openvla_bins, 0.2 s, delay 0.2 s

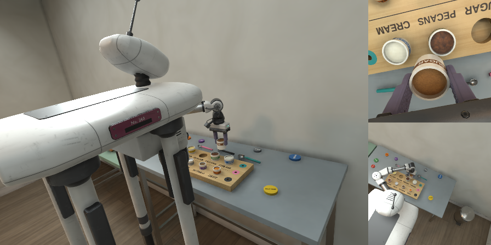R 214 114 1213, 17 94 30, -72 -9 68, 51. Base. Camera 649, -16 -94 -31

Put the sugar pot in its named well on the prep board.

101 137 149 128 128 127 93 128 128 128
